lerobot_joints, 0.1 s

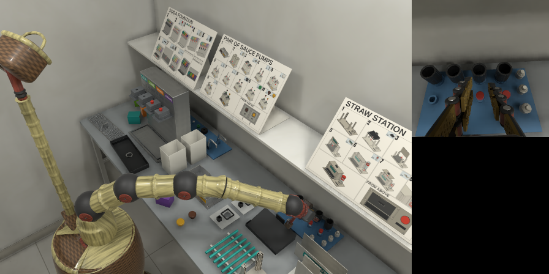R joints 43 54 17 36 36 47 -62, 810 -559 93, 64 -1 -77, -1 -100 0, 29. Torso joints 151. Base. Camera -140 -1034 1398, 46 60 -65, 79 -62 -2
{"j1.pos": 42.9, "j2.pos": 54.4, "j3.pos": 16.7, "j4.pos": 36.1, "j5.pos": 36.2, "j6.pos": 46.9, "j7.pos": -61.6, "grip.pos": 22, "t1.pos": 150.8, "forward.pos": 0.0, "left.pos": 0.0, "turn_left.pos": 0.0}

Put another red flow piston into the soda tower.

{"j1.pos": 42.9, "j2.pos": 55.5, "j3.pos": 17.8, "j4.pos": 36.1, "j5.pos": 37.9, "j6.pos": 45.7, "j7.pos": -63.4, "grip.pos": 22, "t1.pos": 150.7, "forward.pos": 0.0, "left.pos": 0.0, "turn_left.pos": 0.0}
